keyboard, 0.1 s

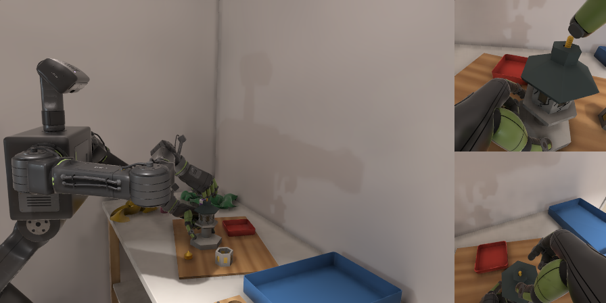R -64 368 1164, 13 83 54, 96 3 -28, 26, tips 15 18 124, 15 75 125, 6 43 74, -10 40 66, -22 39 60. L -75 530 1196, 45 74 -50, -75 2 -66, 47, tips 22 -5 125, 17 -90 125, 6 -45 63, -10 -42 56, -22 -42 51. Base. Camera 569, 1 18 98, 100 -3 0

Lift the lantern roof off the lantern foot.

L> x15
